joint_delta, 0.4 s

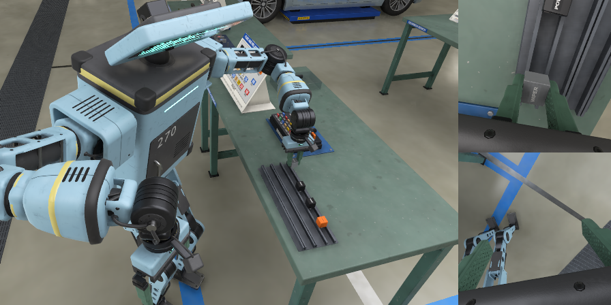R joints -1 114 20 114 112 -84 30, 373 -425 332, 0 0 -100, 0 -100 0, 110. L joints 89 63 -97 109 76 -73 1, 412 336 77, 0 -1 -100, -73 -68 0, 27. Torso joints 490. Base. Camera 633 -694 952, -34 69 -64, 88 47 4

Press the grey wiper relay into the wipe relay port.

R500500500500500500500500 L524601535495551467386473 B500500500
